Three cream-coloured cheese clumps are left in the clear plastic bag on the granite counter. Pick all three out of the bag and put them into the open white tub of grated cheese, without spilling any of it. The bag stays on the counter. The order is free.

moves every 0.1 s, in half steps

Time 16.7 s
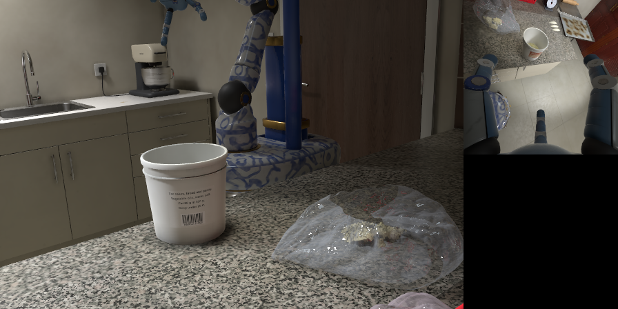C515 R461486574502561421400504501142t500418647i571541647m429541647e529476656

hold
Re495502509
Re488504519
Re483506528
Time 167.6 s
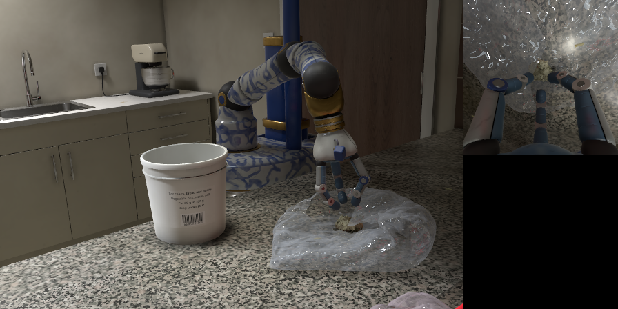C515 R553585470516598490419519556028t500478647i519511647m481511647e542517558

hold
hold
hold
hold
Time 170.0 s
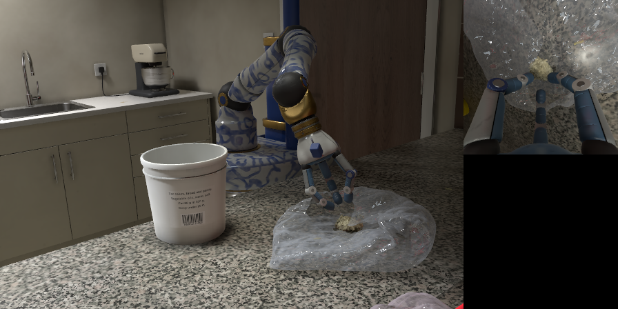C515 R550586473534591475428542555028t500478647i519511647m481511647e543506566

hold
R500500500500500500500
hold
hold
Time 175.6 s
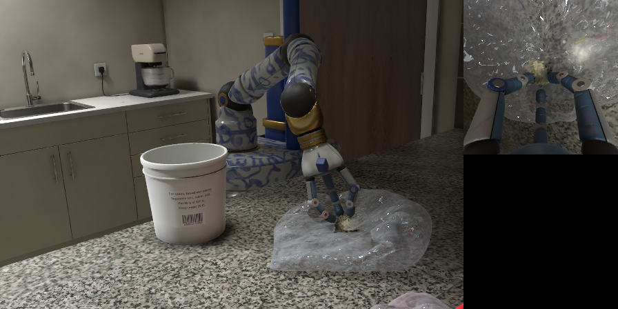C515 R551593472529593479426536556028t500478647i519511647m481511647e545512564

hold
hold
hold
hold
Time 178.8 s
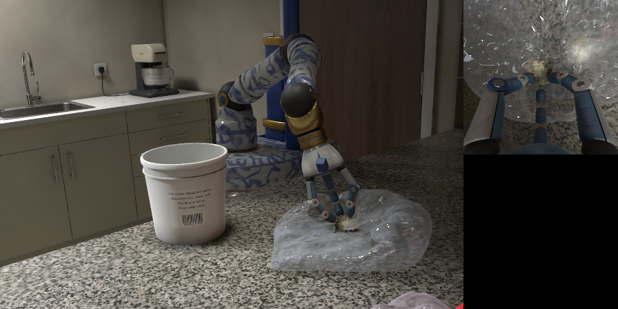C515 R551593472529593479426536556028t500478647i519511647m481511647e545512564

hold
hold
hold
hold
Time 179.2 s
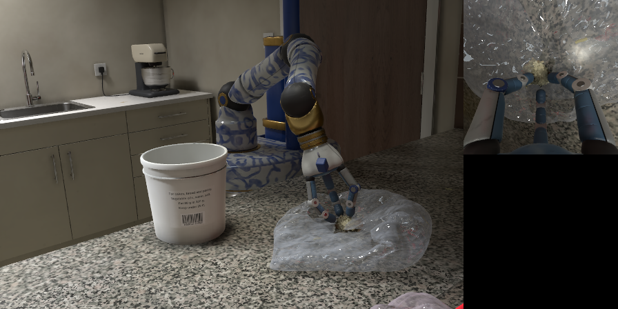C515 R551593472529593479426536556028t500478647i519511647m481511647e545512564

hold
hold
hold
hold
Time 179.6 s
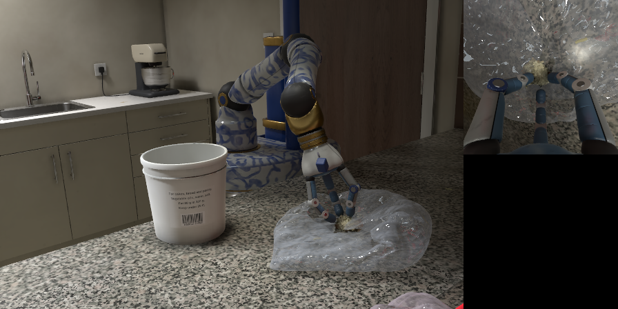C515 R551593472529593479426536556028t500478647i519511647m481511647e545512564

hold
hold
hold
hold
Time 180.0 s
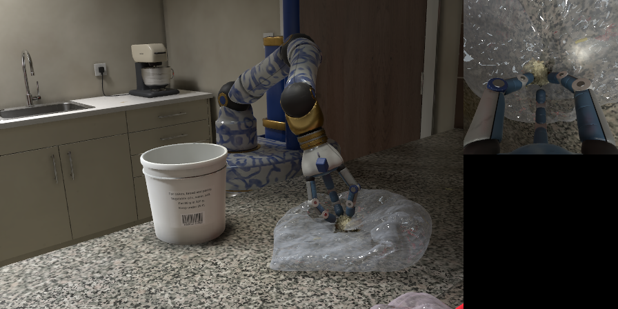C515 R551593472529593479426536556028t500478647i519511647m481511647e545512564

hold
hold
hold
hold
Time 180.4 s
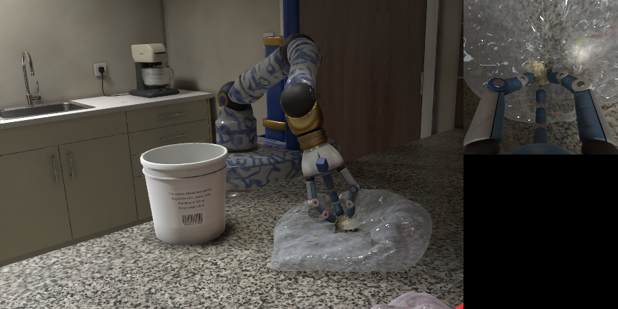C515 R551593472529593479426536556028t500478647i519511647m481511647e545512564

hold
hold
hold
hold
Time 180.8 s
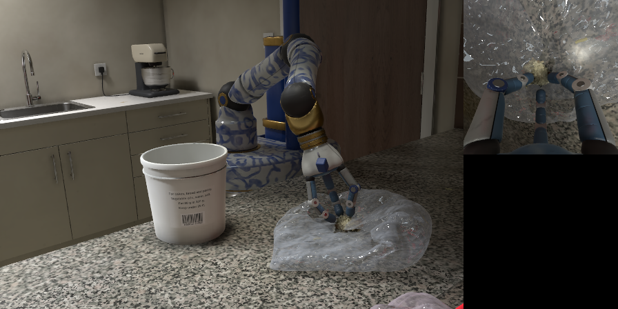C515 R551593472529593479426536556028t500478647i519511647m481511647e545512564

hold
hold
hold
hold
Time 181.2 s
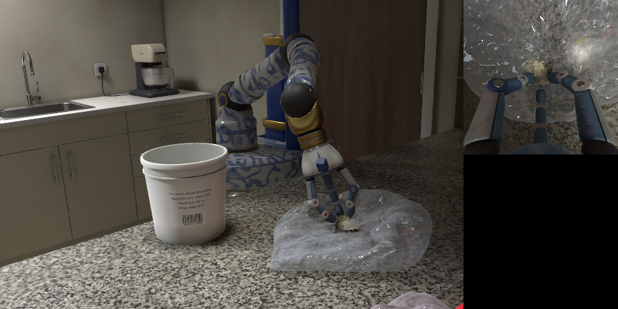C515 R551593472529593479426536556028t500478647i519511647m481511647e545512564

hold
hold
hold
hold
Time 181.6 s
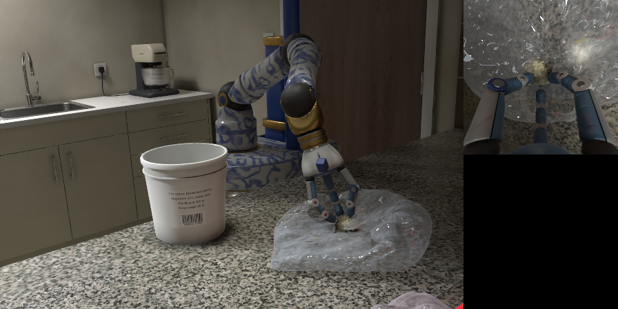C515 R551593472529593479426536556028t500478647i519511647m481511647e545512564

hold
hold
hold
hold
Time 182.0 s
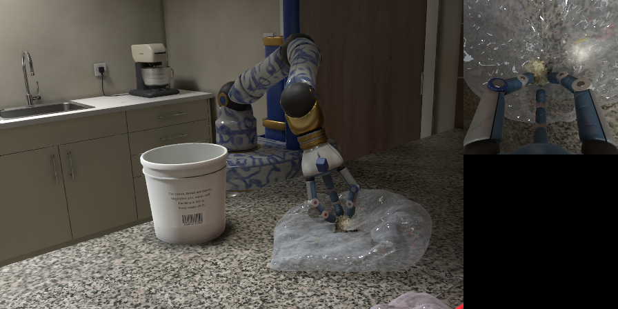C515 R551593472529593479426536556028t500478647i519511647m481511647e545512564

hold
hold
hold
hold
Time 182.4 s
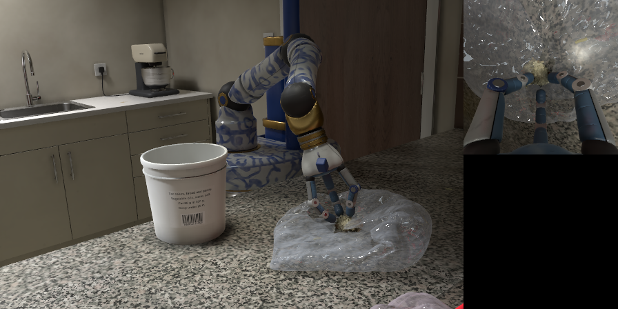C515 R551593472529593479426536556028t500478647i519511647m481511647e545512564

hold
hold
hold
hold
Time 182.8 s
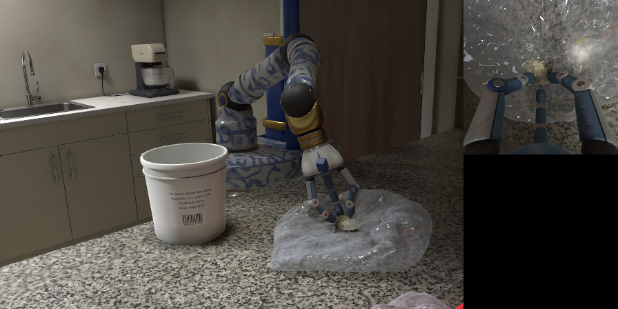C515 R551593472529593479426536556028t500478647i519511647m481511647e545512564

hold
hold
hold
hold
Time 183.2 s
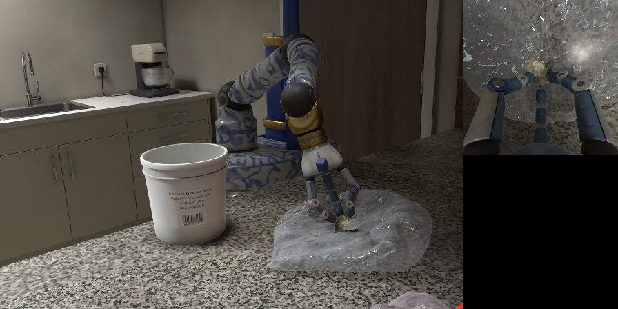C515 R551593472529593479426536556028t500478647i519511647m481511647e545512564

R500498502503500506500t500501500i499499500m501499500
R500498502505500510500t500502499i498499499
R500496500510500515500t500505498i494497497m506497497
R498496500514500519500t500508497i490494496m510494496
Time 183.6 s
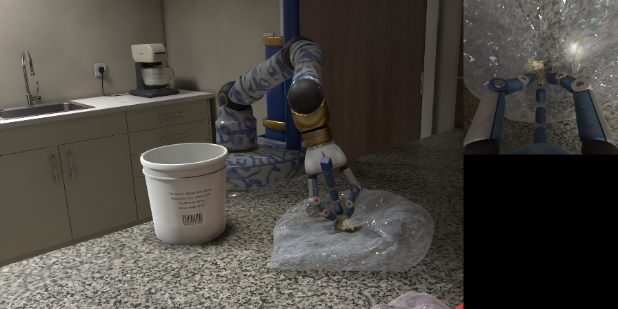C515 R551592473522596484423527558020t500481645i515509645m484509645e546514563

R498494500516500520500t500508497i490494495m510494495
R500496500514500519500
R500496500512500515500t500504499i495498498m504498498
R500498500509500511500m502499500
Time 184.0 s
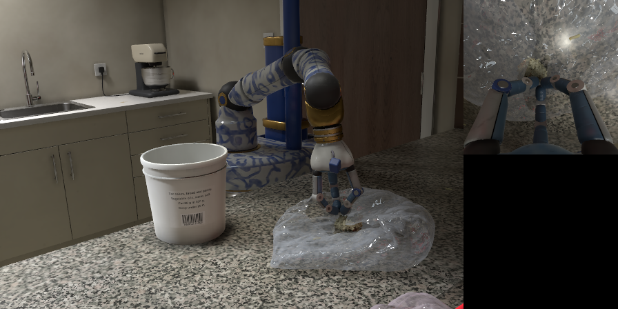C515 R550591473509599493421511560003t500489643i507504641m492504641e545521559

Rt500494503i507504504m494504504
R500498500502500502500t500493504i509505505m492505505
Rt500494503
Rm496502502
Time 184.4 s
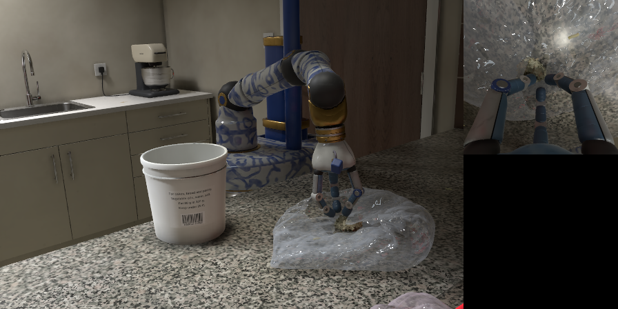C515 R550591473508600495421509560018t500483646i515508646m485509646e544522558

hold
hold
hold
hold
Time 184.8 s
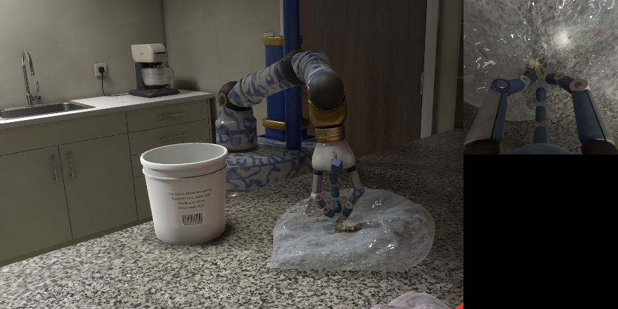C515 R550591473508600495420509560019t500482647i515509646m485509646e544522558

hold
hold
hold
hold
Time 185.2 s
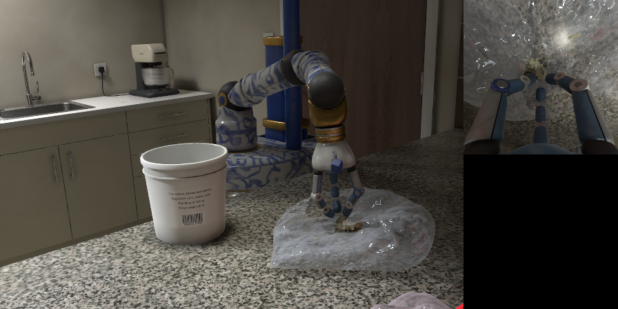C515 R550591473508600495420509560019t500482647i515509646m485509646e544522558

hold
hold
hold
hold
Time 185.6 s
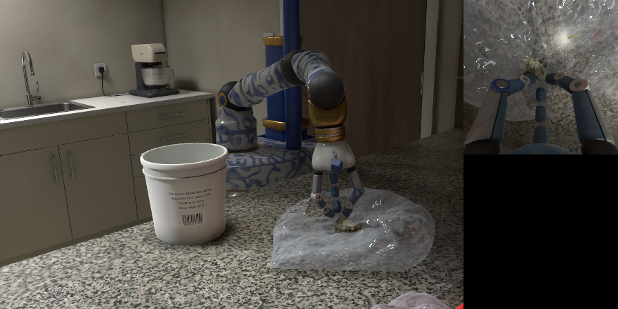C515 R550591473508600495420509560019t500482647i515509646m485509646e544522558

hold
hold
hold
hold
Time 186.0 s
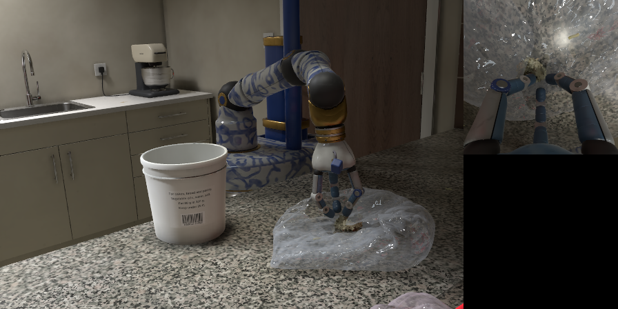C515 R550591473508600495420509560019t500482647i515509646m485509646e544522558

hold
hold
hold
hold
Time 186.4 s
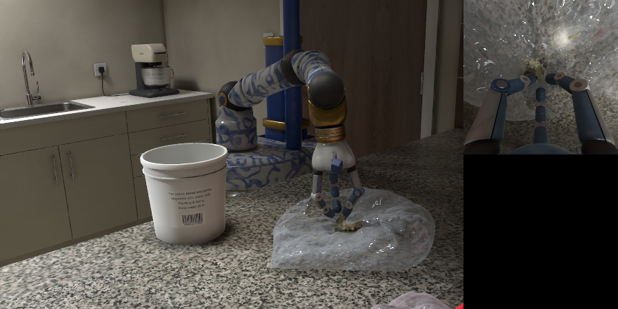C515 R550591473508600495420509560019t500482647i515509646m485509646e544522558

hold
hold
hold
hold
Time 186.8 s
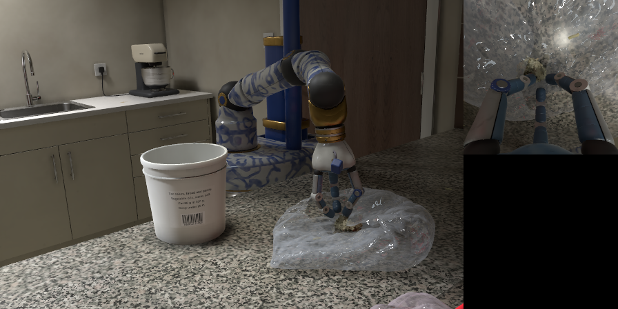C515 R550591473508600495420509560019t500482647i515509646m485509646e544522558

hold
hold
hold
hold
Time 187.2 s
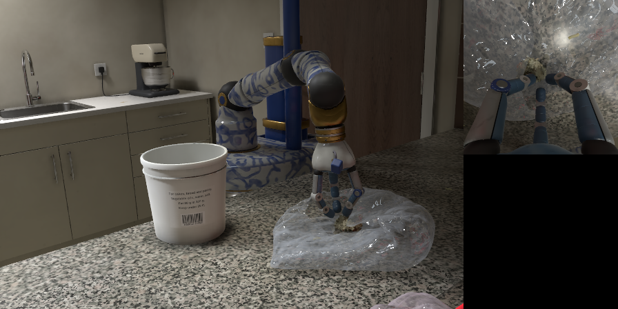C515 R550591473508600495420509560019t500482647i515509646m485509646e544522558

hold
hold
hold
hold
